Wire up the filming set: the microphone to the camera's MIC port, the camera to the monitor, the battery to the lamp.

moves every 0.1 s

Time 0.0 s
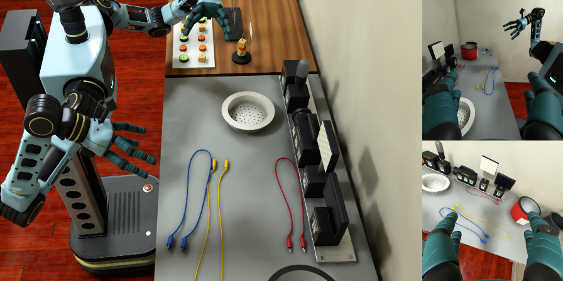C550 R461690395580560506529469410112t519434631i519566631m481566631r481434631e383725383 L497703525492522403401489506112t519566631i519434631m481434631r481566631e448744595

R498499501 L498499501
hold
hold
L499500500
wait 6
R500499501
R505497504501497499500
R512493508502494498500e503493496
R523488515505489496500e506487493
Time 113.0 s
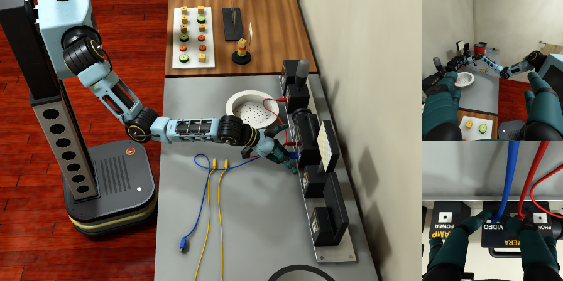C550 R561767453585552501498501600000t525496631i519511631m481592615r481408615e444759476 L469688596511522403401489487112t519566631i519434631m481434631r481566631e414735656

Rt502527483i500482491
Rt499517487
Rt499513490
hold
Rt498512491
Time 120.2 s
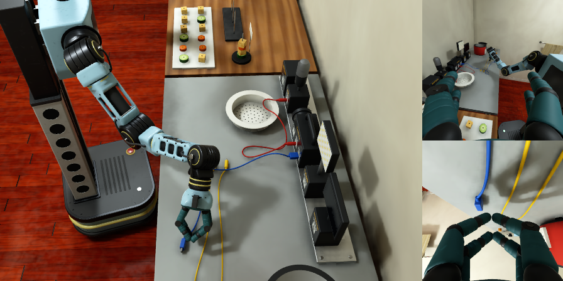C550 R487770382484568429598503482001t518490629i519507627m481508628r481493628e441757468 L469688596511522403402489487112t519566631i519434631m481434631r481566631e414735656

R498513496i500510504
R488504501
R482498503498499500500
R481497504
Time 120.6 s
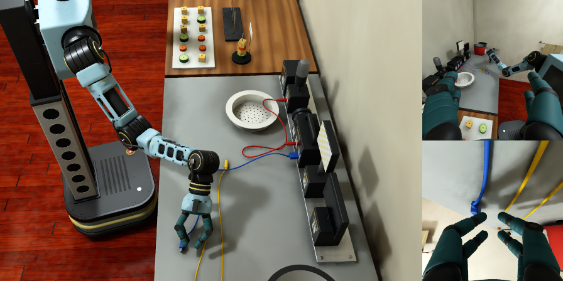C550 R485773381485565425599503483017t518483631i519516631m481517631r481484631e438760469 L469688596511522403402489487112t519566631i519434631m481434631r481566631e414735656

R483499503500500504500
R486502503501500509500
R487504502503500515500
R489505502503500519500
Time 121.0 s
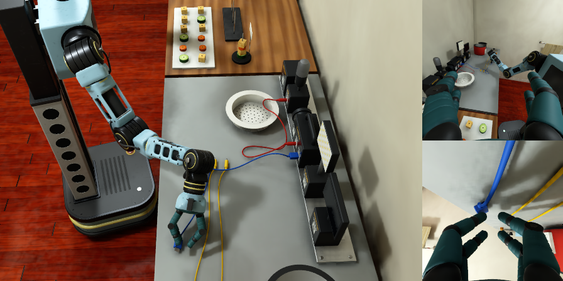C550 R481773382481564425598511484018t518483631i519517631m481517631r481483631e436761469 L469688596511522403402489487112t519566631i519434631m481434631r481566631e414735656

R490504502504500521500
R492504502503500520500
R491503502503501515500
R491503502
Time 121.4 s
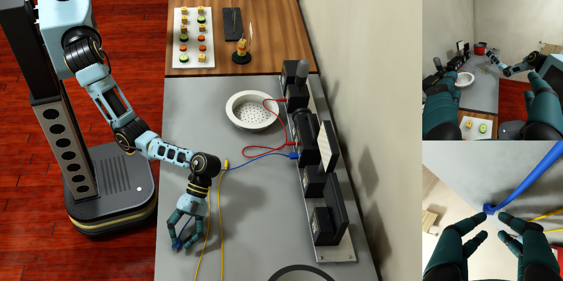C550 R478775382467561428593532484018t518483631i519517631m481517631r481483631e437759467 L469688596511522403402489487112t519566631i519434631m481434631r481566631e414735656

R491502502500500498500
R491502502498500488500
R491502502497500482500
R492502502496500479500
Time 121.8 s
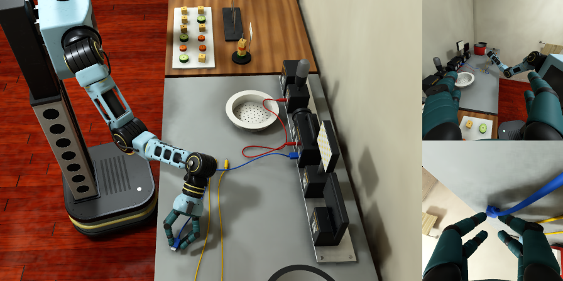C550 R476776382471562427595525484018t518483631i519517631m481517631r481483631e434762468 L469688596511522403402489487112t519566631i519434631m481434631r481566631e414735656

R493503502496500480500
R494504501497500483500
R496503501498500488500
Rt500501500
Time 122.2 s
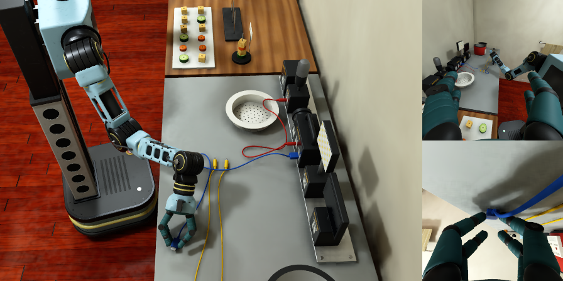C550 R474777383484564425599506484019t518482631i519518631m481517631r481483631e430766472 L469688597511522403401489487112t519566631i519434631m481434631r481566631e414735656

hold
R499501500
hold
Rt501502500i500499500
hold
R499499500500500499500
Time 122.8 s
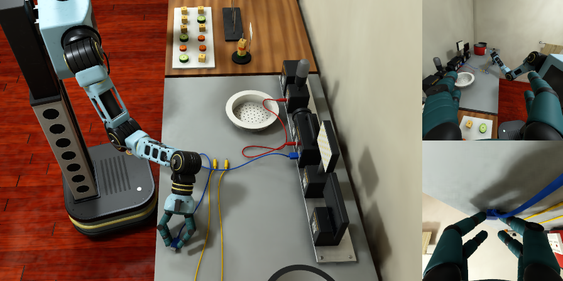C550 R474777383486564425599503484019t519483631i519518631m481517631r481483631e429766473 L469688597511522403402489487112t519566631i519434631m481434631r481566631e414735656

R498498500499500497500
R499497500i500498500
Rt500501500
R499498500500500499500t499501500
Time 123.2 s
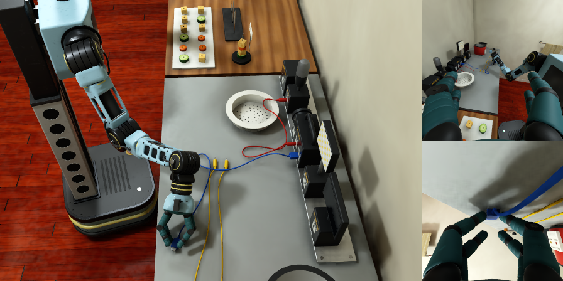C550 R474776383487564424599500484019t519483632i519518631m481517631r481483631e429767473 L469688596511522403402489487112t519566631i519434631m481434631r481566631e414735656

hold
hold
Rt500502499
Rm500495500r500505500
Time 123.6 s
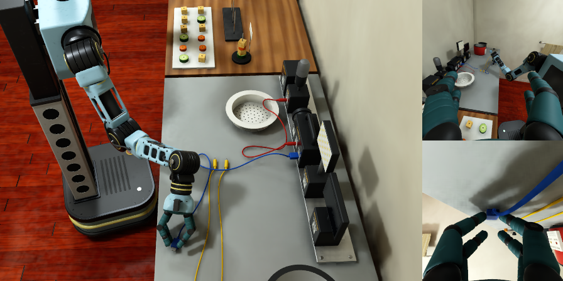C550 R474776383487564424599500484019t518483631i519518632m481517631r481483631e429766473 L469688596511522403402489487112t519566631i519434631m481434631r481566631e414735656

hold
Rt500501500i500499500m500495500r500505500
Rm500495500r500505500
Rm500495500r500505500
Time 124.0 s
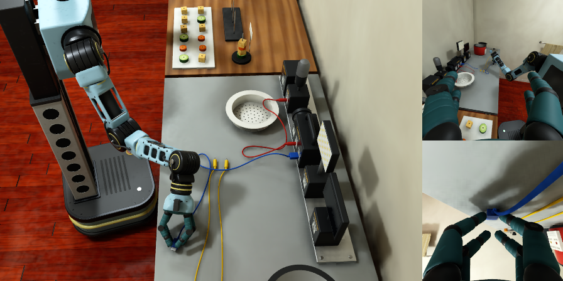C550 R474776383487564424599500484020t518483631i519518632m481511631r481490631e429766473 L469688596511522403402489487112t519566631i519434631m481434631r481566631e414735656

Rm500495500r500505500
Ri500498499m500495500r500505500
Rt500506498i500490497m500493497r500507497
Rt500518492i500472487m500477486r500523486
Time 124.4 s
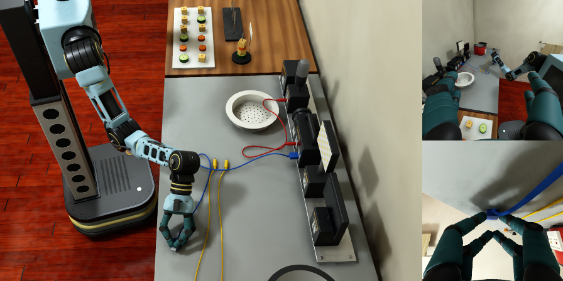C550 R474776383487564424599500484017t518484631i519517631m481506631r481494631e429766473 L469688596511522403402489487112t519566631i519434631m481434631r481566631e414735656

Rt500528484i500459473m500465471r500536471
Rt500531481i500456468m500462466r500538466
Rt500529483m500463468
hold
Ri500456467m500463468r500537467
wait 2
